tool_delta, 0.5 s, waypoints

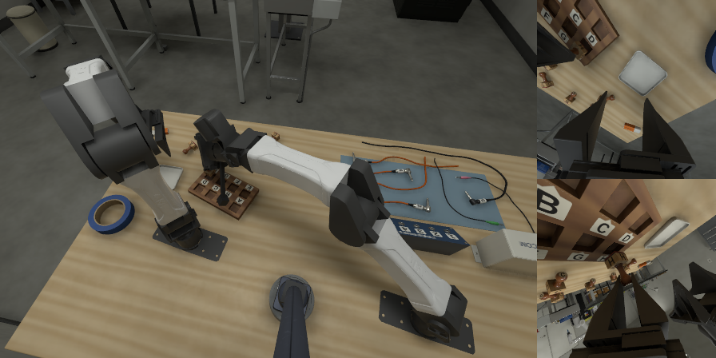R -181 566 434, -56 62 55, -81 -29 -50, 16. L -312 529 433, 20 97 17, -95 23 -20, 60. Camera 1453, 0 83 56, 100 0 0

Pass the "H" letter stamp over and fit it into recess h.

R505504496500500500496 L500500500
